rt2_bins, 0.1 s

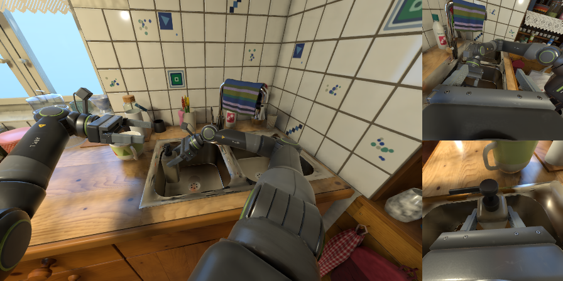R 518 -373 18, 61 56 -56, 67 -74 0, 62. L 489 -276 207, -68 -70 -22, -73 67 12, 110. Camera 107 -79 414, 48 -70 -54, -83 -56 0

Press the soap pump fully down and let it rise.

0 128 128 128 128 128 128 135 128 128 120 128 128 128 0
